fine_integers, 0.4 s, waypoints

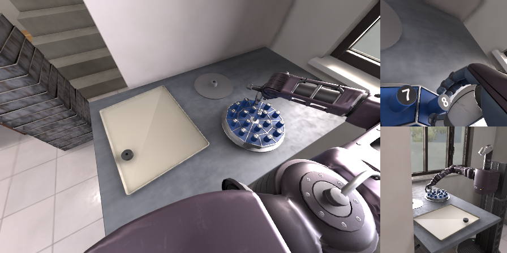R 411 -478 57, 3 0 -100, 65 -76 2, 29, tips 12 19 104, 20 60 105, 5 60 105, -8 33 53, -18 34 47. Base. Head -20 57. Camera 115 -27 508, 51 -18 -84, -34 -94 0
41083,-47758,5705,29411,10763,363,2901,1217,1869,10436,1994,6047,10528,541,6013,10533,-838,3315,5303,-1848,3404,4652,0,0,0,-3497,10016

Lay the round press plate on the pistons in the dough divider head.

44609,-46084,9855,29136,11415,265,3402,1224,1362,10437,1997,6520,10488,541,6517,10531,-836,3344,5513,-1753,3303,4997,1,17,0,-3493,10016
